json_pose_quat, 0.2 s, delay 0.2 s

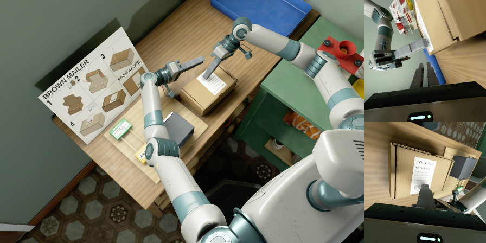R 637 -181 948, 3 55 -83, -18 82 54, 0. L 705 -201 965, -10 -99 -13, 25 11 -96, 12. Base. Camera 187 300 2069, 28 -22 -93, -60 -80 1
{"right": {"position": [0.637, -0.181, 0.948], "rotation": [0.039, -0.081, 0.954, 0.287], "gripper": 0.000}, "left": {"position": [0.705, -0.201, 0.965], "rotation": [0.045, 0.127, 0.743, -0.656], "gripper": 0.012}, "base": [0.000, 0.000, 0.000]}

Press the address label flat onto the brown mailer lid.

{"right": {"position": [0.595, -0.186, 0.947], "rotation": [0.040, -0.081, 0.954, 0.286]}, "left": {"position": [0.704, -0.201, 0.965]}}
